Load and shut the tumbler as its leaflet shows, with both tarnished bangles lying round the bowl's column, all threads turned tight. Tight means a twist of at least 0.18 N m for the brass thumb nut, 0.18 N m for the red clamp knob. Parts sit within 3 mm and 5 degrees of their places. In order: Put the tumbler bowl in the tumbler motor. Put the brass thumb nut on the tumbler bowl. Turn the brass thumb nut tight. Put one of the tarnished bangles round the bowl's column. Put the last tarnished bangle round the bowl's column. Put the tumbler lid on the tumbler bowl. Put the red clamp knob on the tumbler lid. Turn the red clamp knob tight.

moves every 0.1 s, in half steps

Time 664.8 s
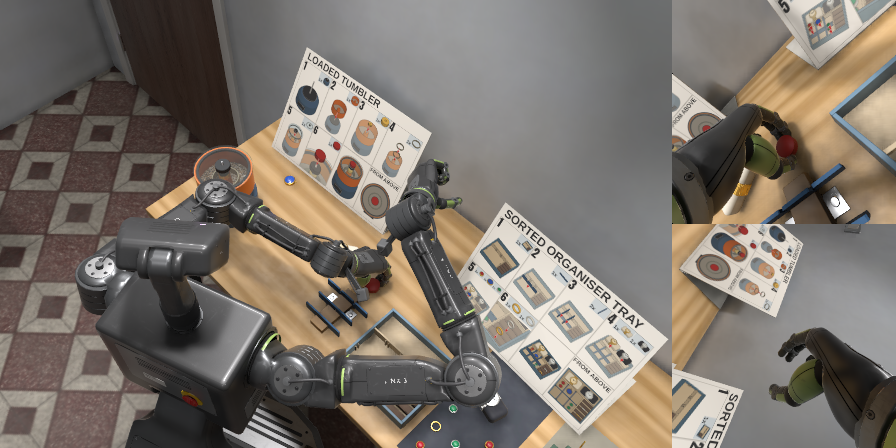C555 R554791474577555533461499592045t515516624i524577625m506577626r490540566l479539560e554792374 L518877469502600502416503446029t515475624i524431625m506431625r490460559l479460554e429827495

L498490498
L496478500500498498500
L494466502500492498500i499508498r499499499l500499499
L484446509500484500500
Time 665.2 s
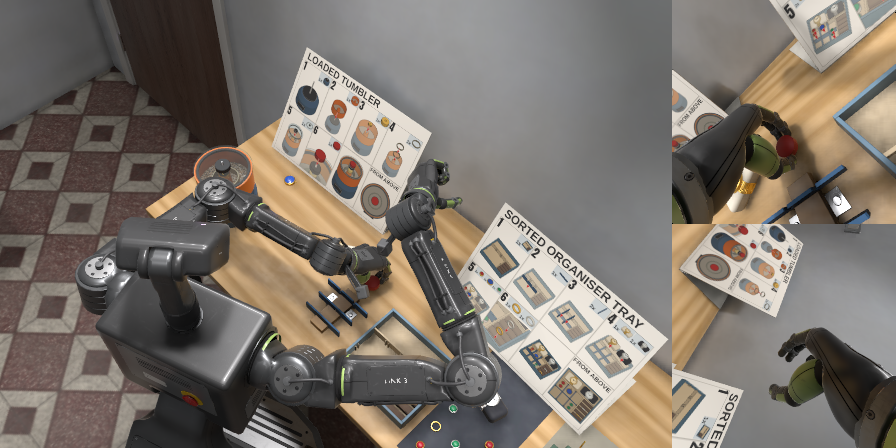C555 R554791474577555533461499592045t515516624i524577625m506577626r490540566l479539560e554792374 L517873469503600502417504444029t515475624i524432625m506431625r490459557l479459552e429825496

L473428515500476500500
L457424528500468500500r500498499l500499499e487456517
L446430537500464500500e481434521
L438442541500464500500e477434521
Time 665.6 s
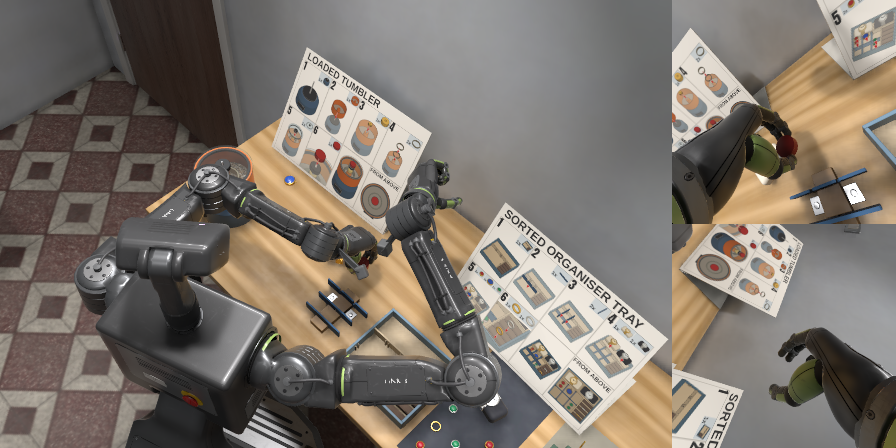C555 R554791474577555533461499592045t515516624i524577625m506577626r490540566l479539560e554792374 L509859475503600502432504427029t515475624i524432625m506431625r490457556l478458551e426816499

L438452541500464502500e471438520
L440460541498464502500e473450515
L442466539500464502500e471466516
L444468537500462500500e473458511
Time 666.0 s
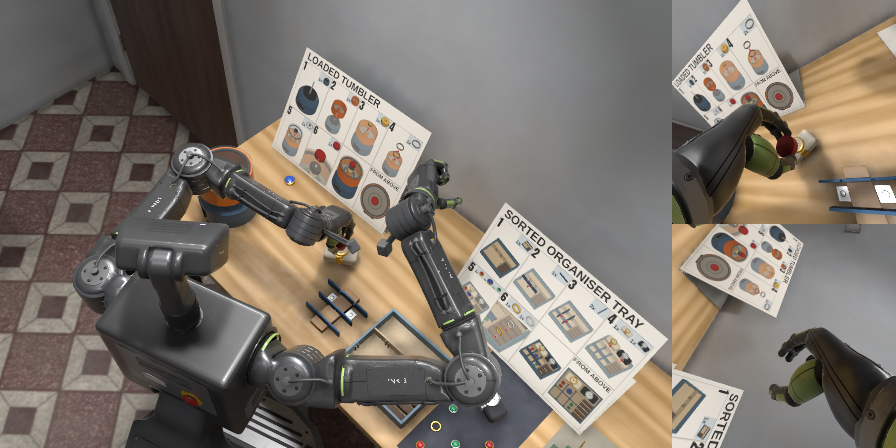C555 R554791474577555533461499592045t515516624i524577625m506577626r490540566l479539560e554792374 L498851483502600503451504413029t515475624i524432625m506431625r490457556l478458551e420805503

L446472535500462500500e474442505
L448472535500464502500e474434501
L450472535500464502500e474434497
L450474535498462500500e474434493
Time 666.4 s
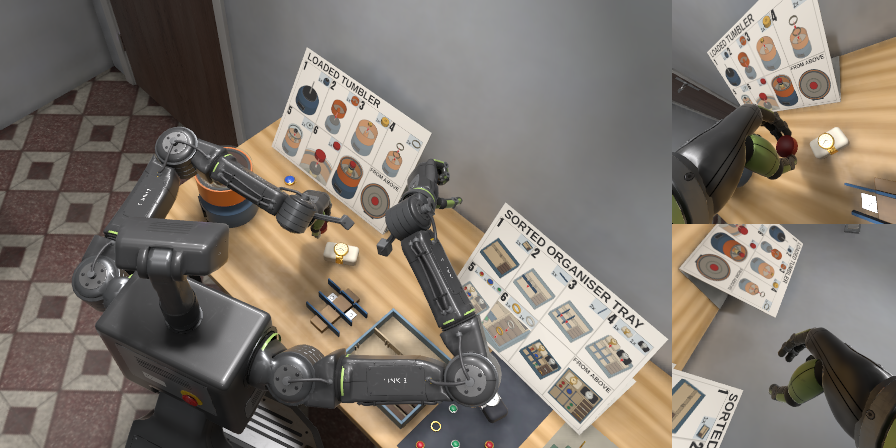C555 R554791474577555533461499592045t515516624i524577625m506577626r490540566l479539560e554792374 L486844492501600504480504402029t515475624i524432625m506431625r490457556l478458551e414792504

L450476533498462500500e476448493
L452474533500464502500e478452491
L452474533500464502500e478456491
L452474533500464500500e477454489
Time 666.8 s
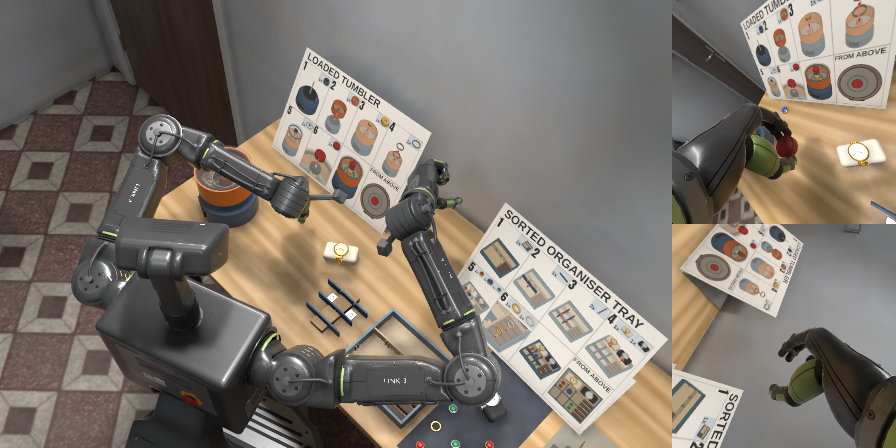C555 R554791474577555533461499592045t515516624i524577625m506577626r490540566l479539560e554792374 L475839499500600503508503400029t515475624i524432625m506431625r490457556l478458551e408781502

L452474533500464500500e475460489
L450474535500462500500e475458487
L450474535500462502500e475466489
L450472535500464500500e474470491
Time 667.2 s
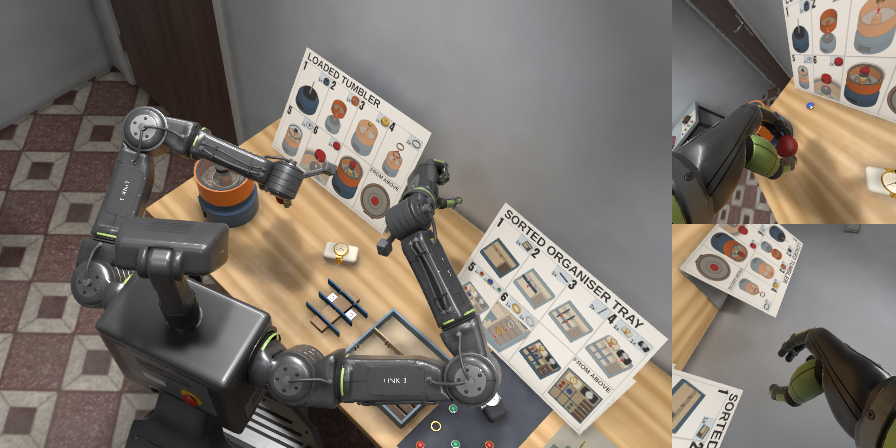C555 R554791474577555533461499592045t515516624i524577625m506577626r490540566l479539560e554792374 L465834507499600504535504406029t515475624i524432625m506431625r490457556l478458551e402773500

L448474535500464500500e473466485
L444470539500464502500e473456477
L442470539500464502500e473452473
L440468541500464500500e471460478
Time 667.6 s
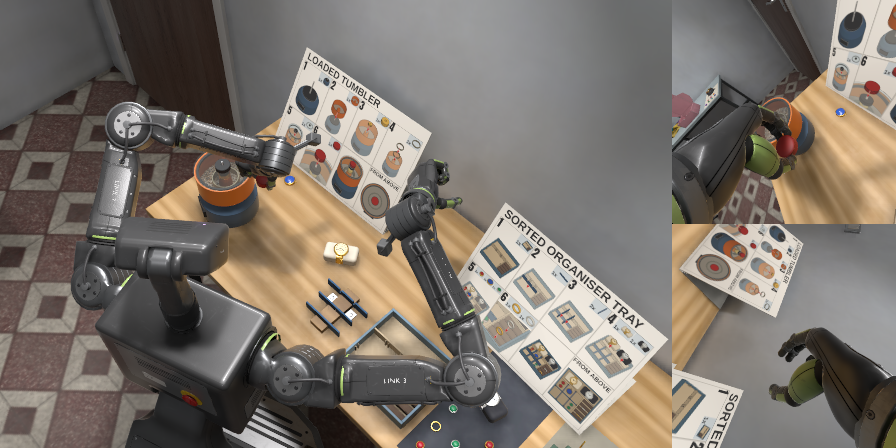C555 R554791474577555533461499592045t515516624i524577625m506577626r490540566l479539560e554792374 L454829515498600503559504419029t515475624i524432625m506431625r490457556l478458551e395764496

L436468545500464500500e465478490
L429470550500464500500e460494500
L425476552500464500500e458502506
L423492554500464500500e459508512
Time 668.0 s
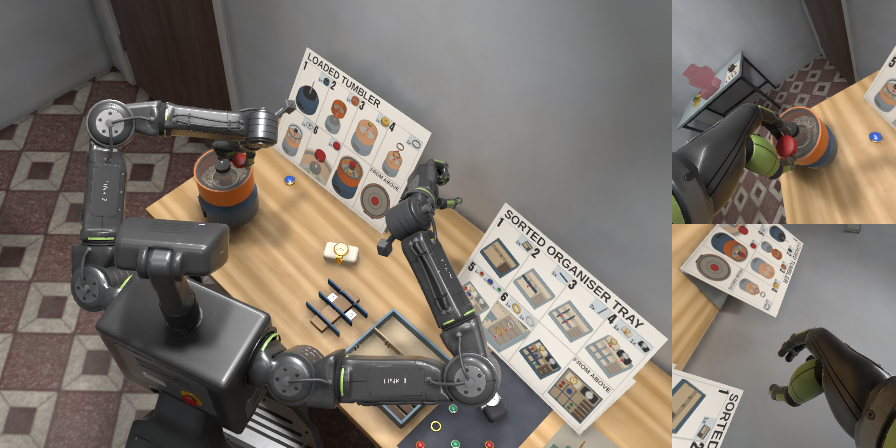C555 R554791474577555533461499592045t515516624i524577625m506577626r490540566l479539560e554793374 L439823525498600502578503438029t515475624i524432625m506431625r490457556l478458551e386761495

L428510548500468500500e465512514
L454524530500478502500
L479528513500486502500
L494518502
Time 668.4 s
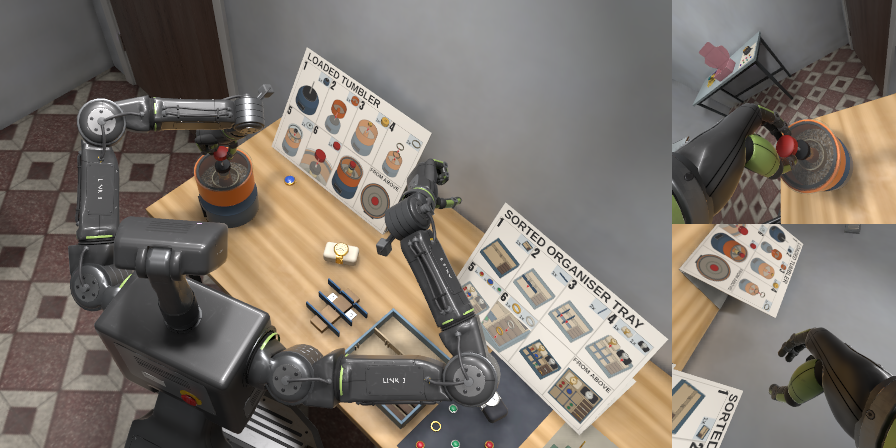C555 R554791474577555533461499592045t515516624i524577625m506577626r490540566l479539560e554793374 L429827532497600501588503453029t515475624i524432625m506431625r490457556l478458551e382764498

L498506498
hold
hold
L496504500
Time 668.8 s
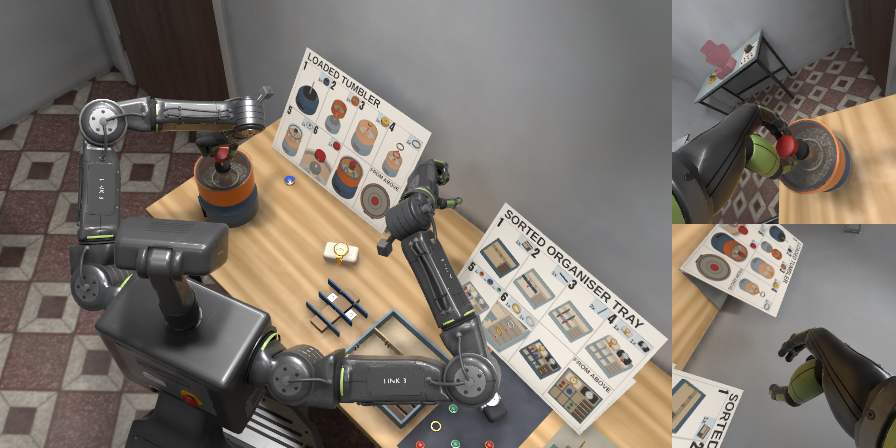C555 R554791474577555533461499592045t515516624i524577625m506577626r490540566l479539560e554793373 L429828532497600502588504454029t515475624i524432625m506431625r490457556l478458551e382765498

L496512502
L498518502
L498520500
L498518500
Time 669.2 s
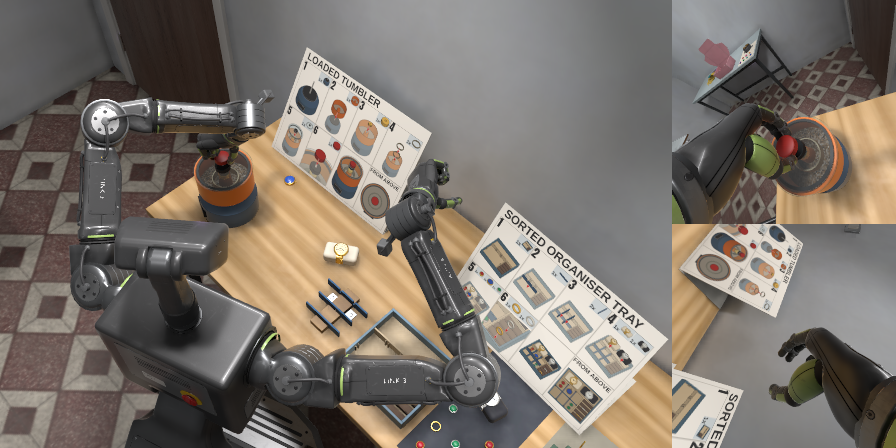C555 R554791474577555533461499592045t515516624i524577625m506577626r490540566l479539560e554793373 L429831533497600502588503453029t515475624i524432625m506431625r490457556l478458551e382766500

L496514500
L496510498
hold
hold
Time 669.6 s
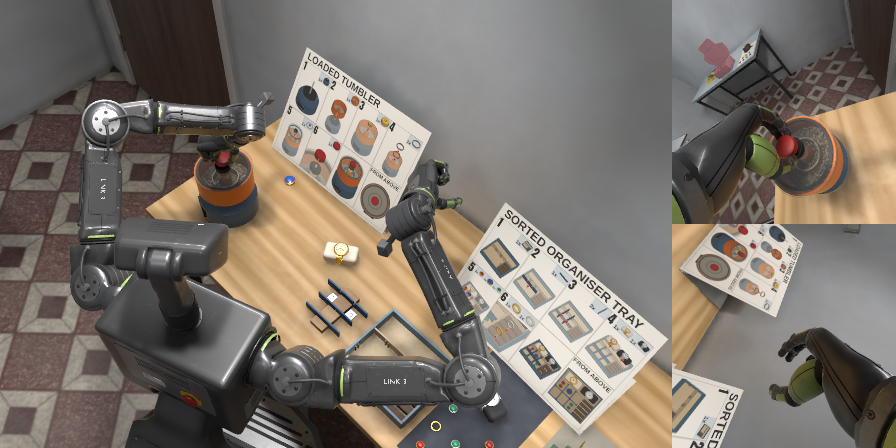C555 R554791474577555533461499592045t515516624i524577625m506577626r490540566l479539560e554793374 L429833532497600502588504453029t515475624i524432625m506432624r490457556l478458551e382767500

L498504500500524500500
L496502498500552500500
L496502498500582500500e432494494
L496502498500606500500
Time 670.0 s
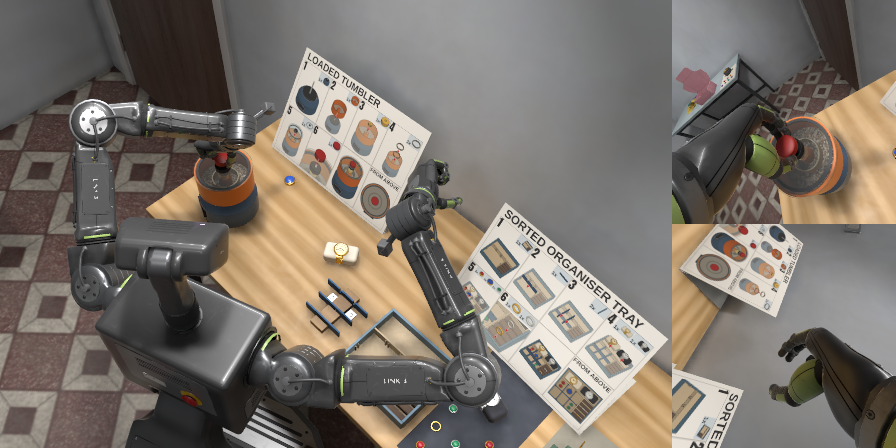C555 R554791474577555533461499592045t515516624i524577625m506577626r490540566l479539560e554792374 L429833533497600503574504433029t515475624i524432625m506431624r490457556l478458551e374766499

L496500498500618500500
L496498498500618500500e377536488
L496496498502614500500
L494494498502608500500
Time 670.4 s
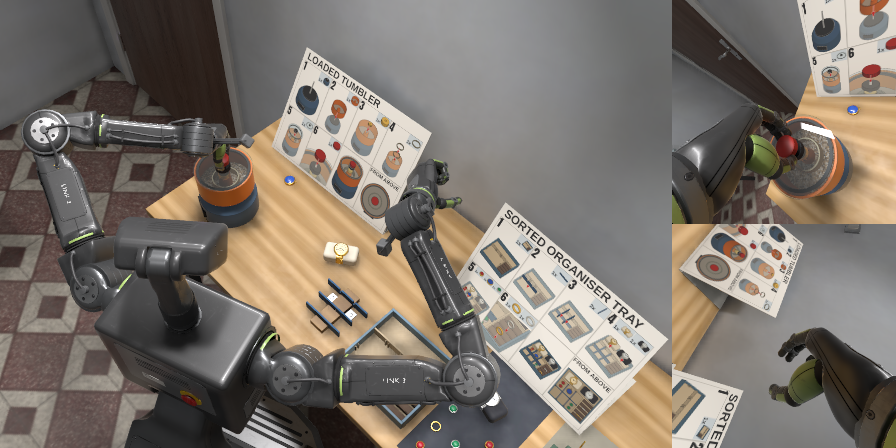C555 R554791474577555533461499592045t515516624i524577625m506577626r490540566l479539560e554793374 L429833532500600503488503401029t515475624i524432625m506431625r490457556l478458551e350773497

L494496500502600498500e411558483
L496498502502590498500
L496498502502586500500
R500500498 L496498502500582500500
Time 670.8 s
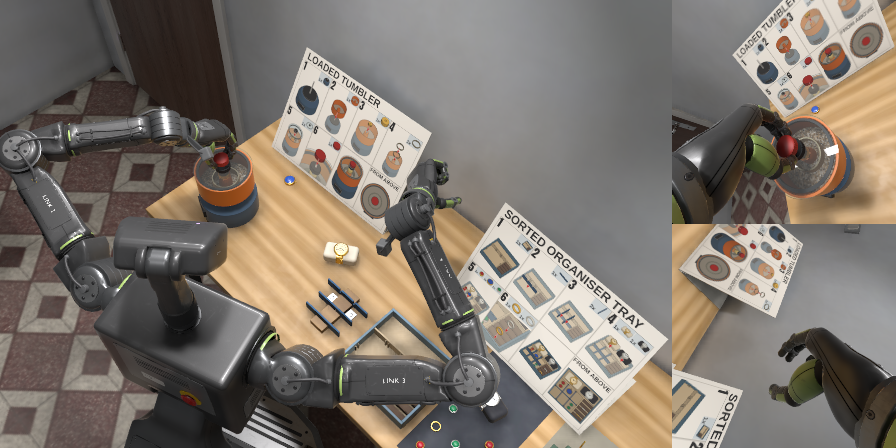C555 R554791474577555533461499592045t515516624i524577625m506577626r490540566l479539560e554792373 L428833532502600503427503432029t515475624i524432625m506431625r490457556l478458551e336784495

L496498502500580498500e487556511
L496498502500582500500e503564524
L496500504500588500500e520566533
L498500504500594500500e542562542
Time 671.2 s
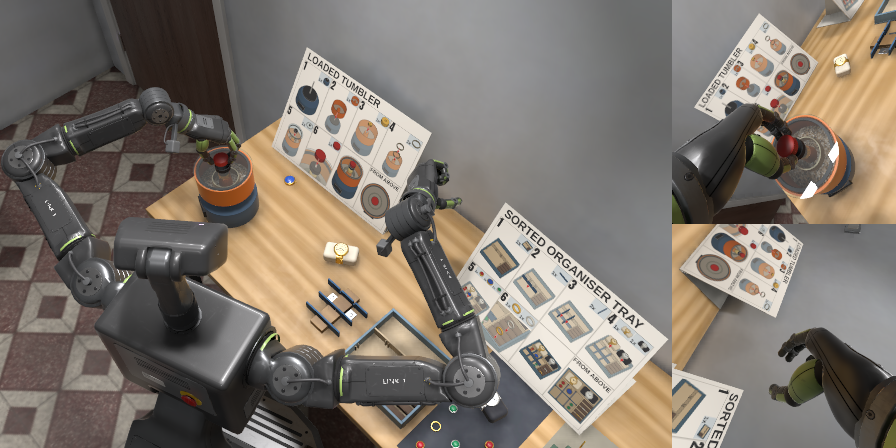C555 R554791474577555533461499592045t515516624i524577625m506577626r490540566l479539560e554793373 L428833532503600501401503487029t516475624i524431625m506431625r490457556l478458551e336797499

L496502502498586500500
L496502502498570500500
L498500500498546500500
hold
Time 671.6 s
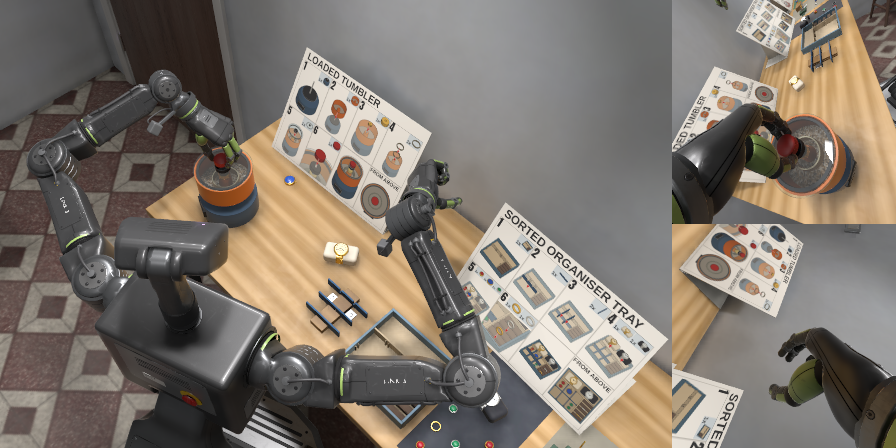C555 R554791474577555533461499592045t515516624i524577625m506577626r490540566l479539560e554793373 L428833532503600499407503538028t516474624i525430625m506431625r490457556l478458551e345802505

hold
hold
Lt500487496
L498498500t500494499i499504499m500503499
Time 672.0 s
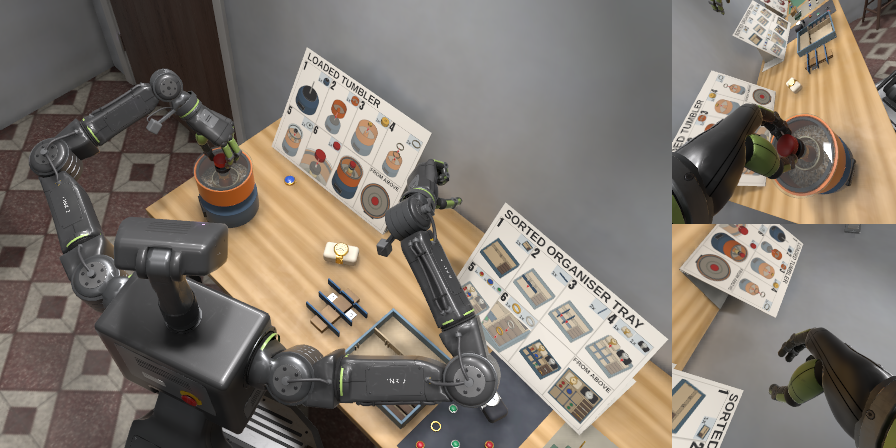C555 R554791474577555533461499592045t515516624i524577625m506577626r490540566l479539560e554793373 L428833532504600499408504539028t516474624i525430625m506431625r490457556l478458551e345802505

Lt500501500i500499500m500499500
Lt500503500i500497500m500497500
Lt500503500i500497500m500497500
L498498498500500500500
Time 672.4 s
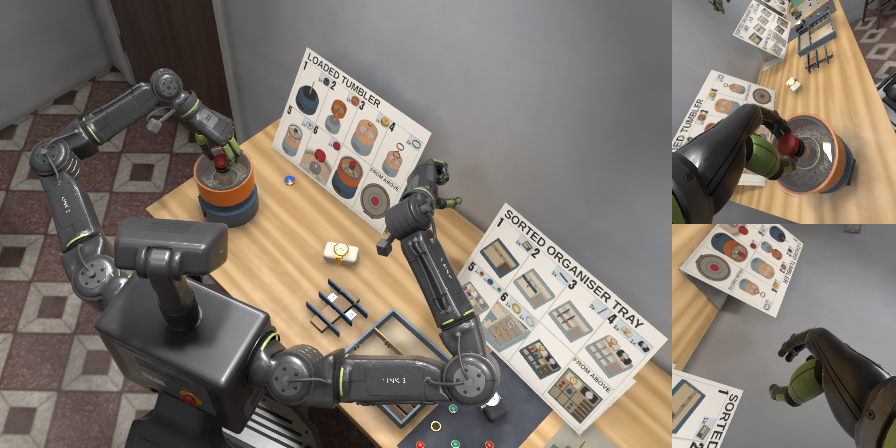C555 R554791474577555533461499592045t515516624i524577625m506577626r490540566l479539560e554793373 L428834533503600499408504539035t516477624i525427625m506428625r490457556l478458551e345802506

hold
L498496494500482500500
L498496492500458500500
L498496492500434500500t499501500i500501500r500501504l501502502
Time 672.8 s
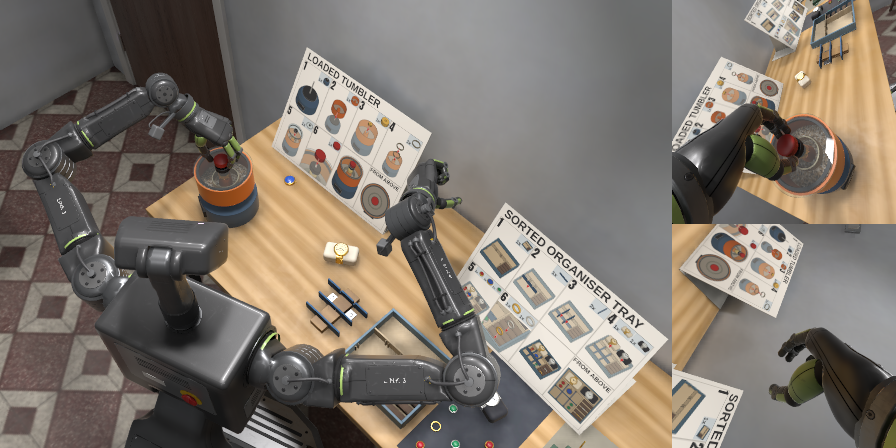C555 R554791474577555533461499592045t515516624i524577625m506577626r490540566l479539560e554793373 L428834532503600500402503519036t516478624i525426625m506427625r490457556l478458551e342802504

L498496494500418498500i499501500l500501503
L500496496500410498500l500501502e462480472
L502496498500408498500r500500502l500500502
L502496498500408498500m500501500r500500502
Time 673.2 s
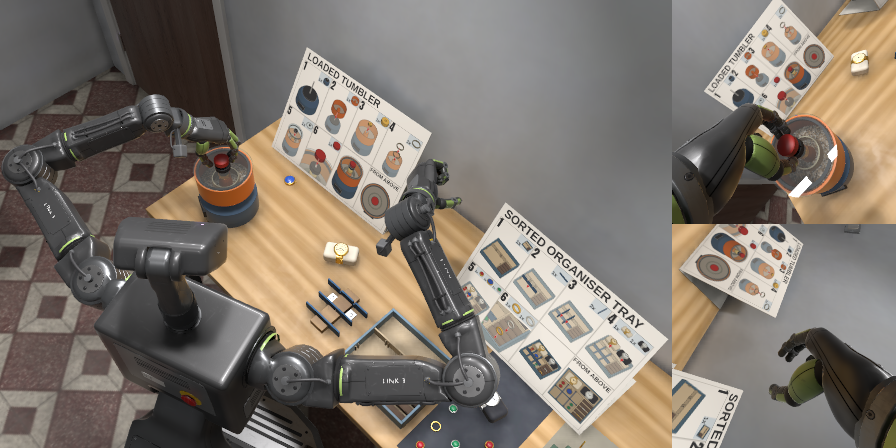C555 R554791474577555533461499592045t515516624i524577625m506577626r490540566l479539560e554793373 L428833532503600502411503455037t515479624i524427625m506427625r490458560l478459554e334799498

L502498498498408498500l500500502
L504498498498406498500r500501501
L504498500500404498500r500501501e549456519
L504498500500396500500l501501501
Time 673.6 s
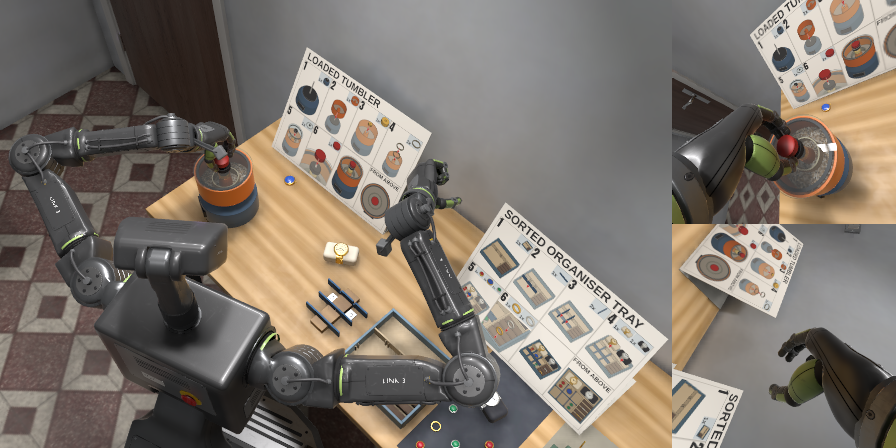C555 R554791474577555533461499592045t515516624i524577625m506577626r490540566l479539560e554793373 L428834532502600503461504408036t515479624i524427625m506427625r490459562l478459556e339793500

L502498500498386500500e598444531
L502500500498382500500r500500502l500500501
L502498500498380500500l500500502e619446518
L502500498498380502500r500500502e622422496
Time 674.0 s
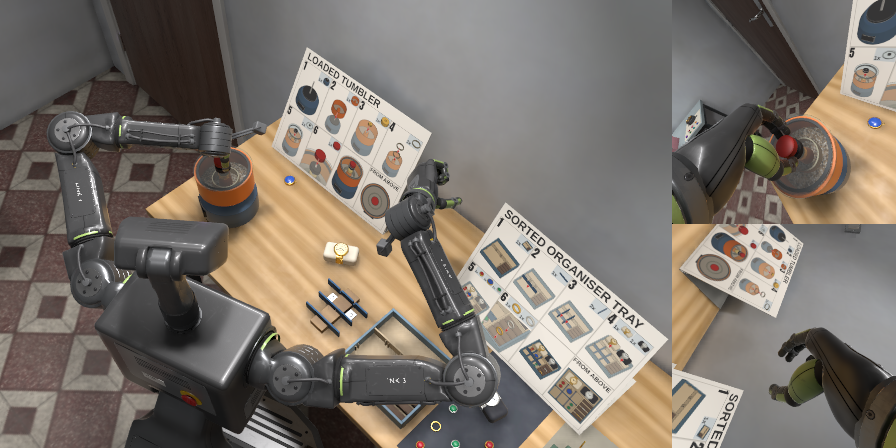C555 R554791474577555533461499592045t515516624i524577625m506577626r490540566l479539560e554793373 L429834532500600503535503406036t515479624i524427625m506427625r490459564l478460557e361782506

L498498500498386502500t500496500i500505500m500505500r500501503l501501502e617414476
L496496500498406500500m500501500r500501502l501501502e589448479
L498496498500440500500t500496500i500505500e555474485
L498498498500492500500t499496500i500499500e517478487
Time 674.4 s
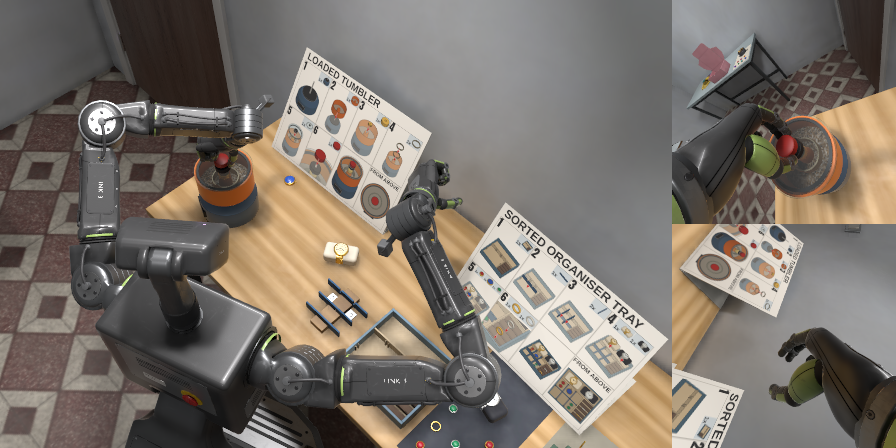C555 R554791474577555533461499592045t515516624i524577625m506577626r490540566l479539560e554793373 L429833533497600502586503449031t515475624i524431626m506428626r490460566l479461560e379770502

L498498498500542500500t500498500i499502500m500504499e475482489
L496498496500584500500t501494499i499505499m500506499r500500498l500500498
L496496496500608500500t500493498m500506498r500500497
L496496496502618502500t499492498i500506499m500506499r500500497l501500497
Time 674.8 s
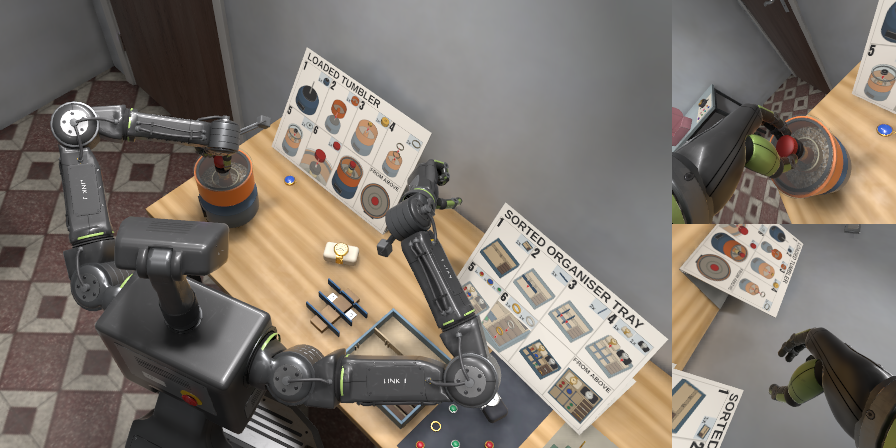C555 R554791474577555533461499592045t515516624i524577625m506577626r490540566l479539560e554793373 L429834532499600503539503408029t517474624i524431626m506430625r490460564l479461558e367769500

L496496496502618502500r500500497l501499497
L496496496502616500500r500500497
L496496498502612500500r500500497l500500498e391560480
L494496498502604500500r500500497l500500498
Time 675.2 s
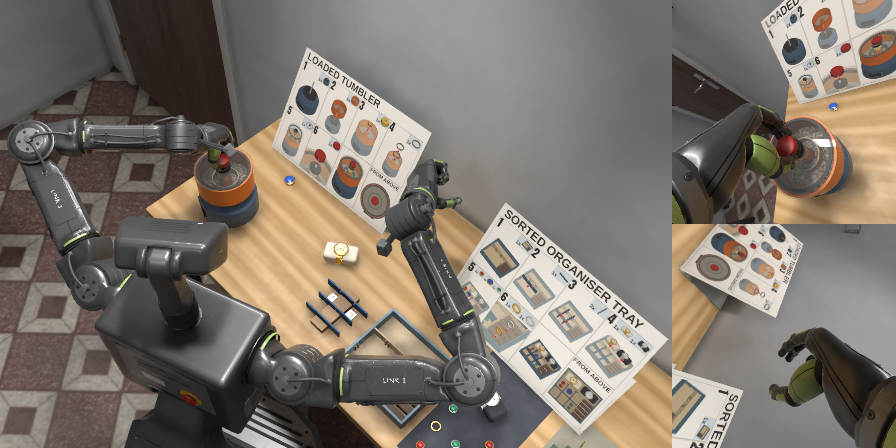C555 R554791474577555533461499592045t515516624i524577625m506577626r490540566l479539560e554793373 L429834532501600503457503410029t516474624i524431626m507430626r490460560l479460555e344780497

L494496498502592500500
L494496500502588498500r500499497l500499498
L494496500500584498500
L494496500500582500500
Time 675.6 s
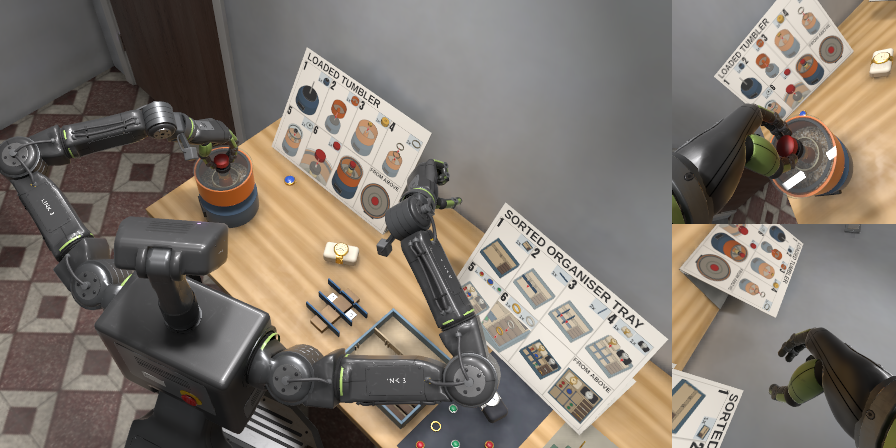C555 R554791474577555533461499592045t515516624i524577625m506577626r490540566l479539560e554793373 L428834531502600501412503453029t516474624i524431626m507429626r490459557l479460552e334790495

L494496500500584500500r499499499l500499499e507546520
L494498502500590500500e522566533
L494498502500590498500e538560538
L494498500500582498500r500499499l500499499
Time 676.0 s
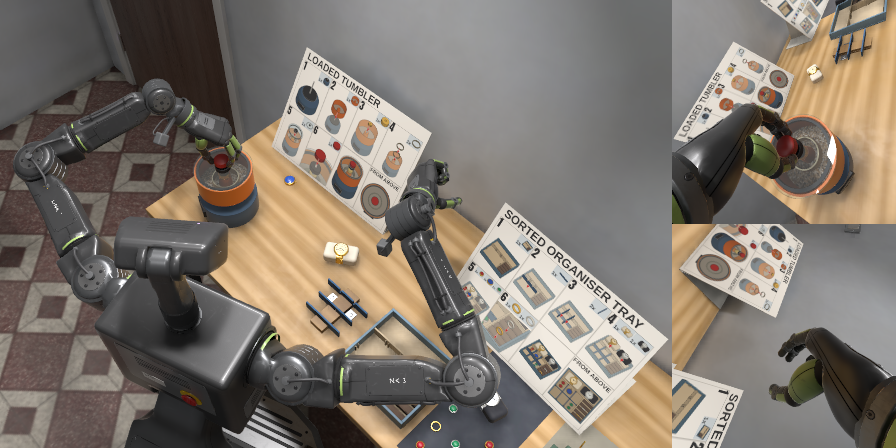C555 R554791474577555533461499592045t515516624i524577625m506577626r490540566l479539560e554793373 L428834532503600500401503516029t516474624i524431626m507429626r490459557l478459552e339800501

L496498500500564500500t499494499i499505499m500505499
L496498500500518500500t500498500i500502500m500502500
L496498498498468500500t500501500i500499500m500499500r500501501l500501501
L496496498500434500500t500503500i500497500m500497500e459488474
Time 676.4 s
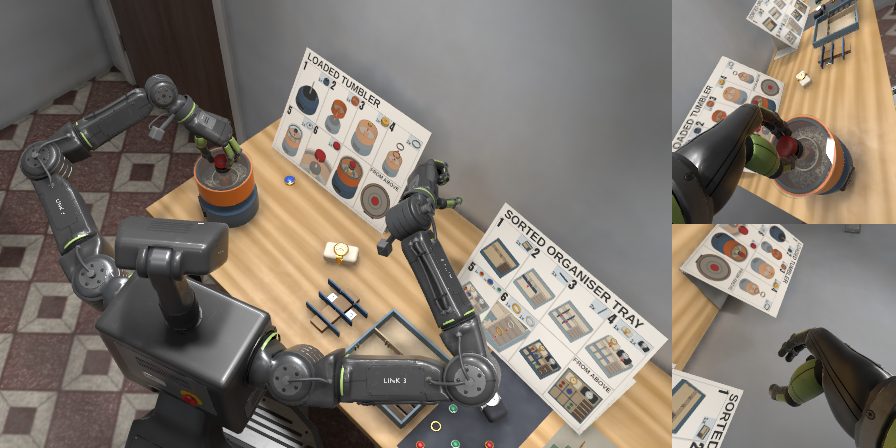C555 R554791474577555533461499592045t515516624i524577625m506577626r490540566l479539560e554793373 L428833531503600500402503517031t516475624i524430626m507427627r490459557l478458552e341802503

L498498500500414500500t501504500i500496500m500497500
L500498500500406498500
L502498498500410498500t500501500e477482481
L502496498500412498500i500499500r500500501
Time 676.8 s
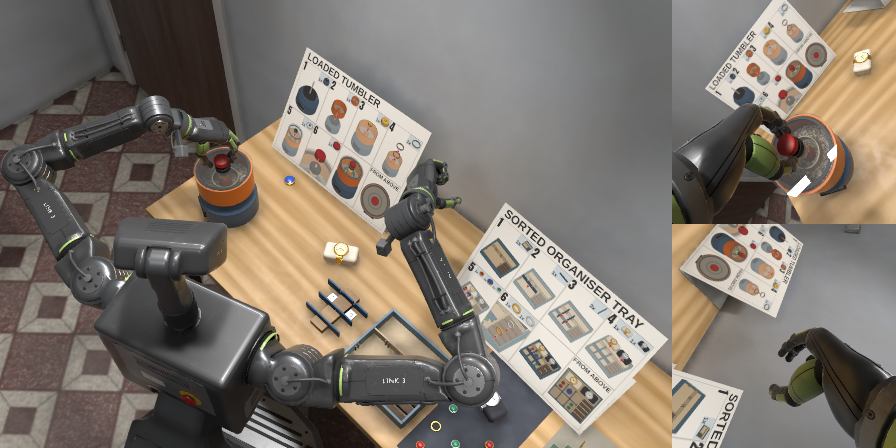C555 R553791474577555533461499592045t515516624i524577625m506577626r490540566l479539560e554793373 L428834532502600502412503453037t516478624i524427626m507425627r490459557l478459552e334799498

L502496498498410498500t499500500m500501499r500500503l501500502
L504496498498408498500i499500499r500501504e529462511
L504496498500404498500t499501500l501502503
L504498498500396500500r500502503l500501503e573446526
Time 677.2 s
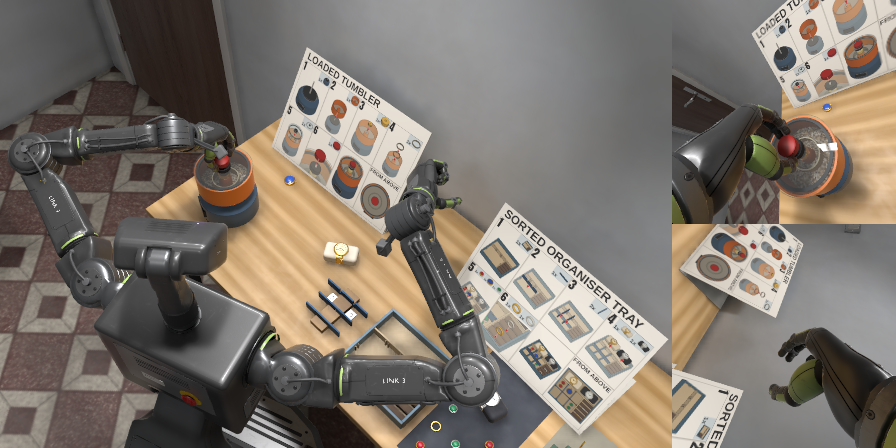C555 R554791474577555533461499592045t515516624i524577625m506577626r490540566l479539560e554793373 L428833532502600503463503407037t515479624i524427625m507427626r490460561l479460555e339791500

L502500500498388500500r500500502
L502498502498384500500i500501500r500500502l500500502e612450528
L502500500498382500500m500501500r500500502e619452520
L502500500498382502500r500500502l500500502e622432498
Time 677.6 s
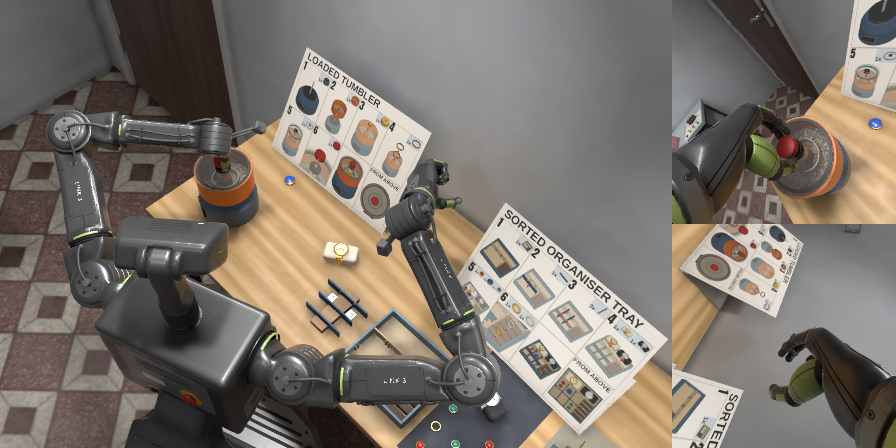C555 R554791474577555533461499592045t515516624i524577625m506577626r490540566l479539560e554792373 L429834532500600503545503411037t515479624i524427625m507427626r490461564l478460557e361781505

L498500498498386502500e615430482
L498496498498408502500r500499501e591446479
L498496498498436500500r500499501l501500501e559472487
L496498500500466500500
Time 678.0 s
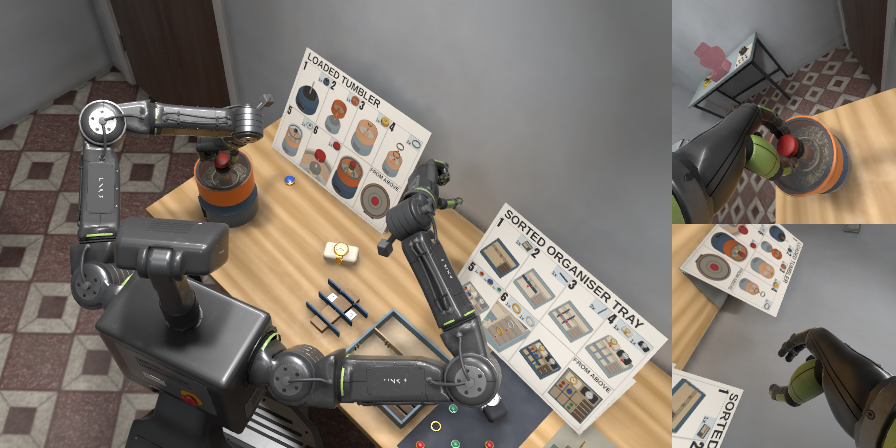C555 R554791474577555533461499592045t515516624i524577625m506577626r490540566l479539560e554792373 L429833533497600502588503453037t515479624i524428625m507427626r490460565l479460559e380770502

L496500500500490500500r500500501l501501501
hold
L498498498500500500500
hold
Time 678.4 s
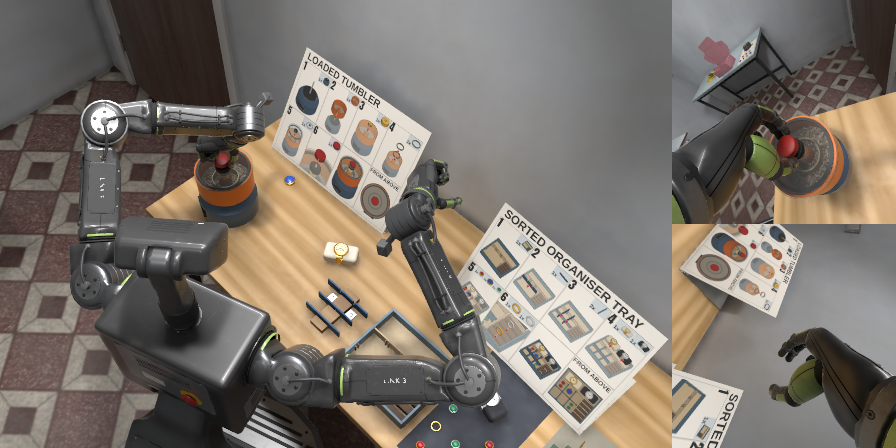C555 R554791474577555533461499592045t515516624i524577625m506577626r490540566l479539560e554792373 L428833533497600502589504454037t515479624i524428625m507427626r490460566l479461560e381770502

Lt500495500i500504500m500506500
L500498498
L500500498500506500500t500495500i500504500m500503499
L500500498500528500500t500499500i500501500m499503499
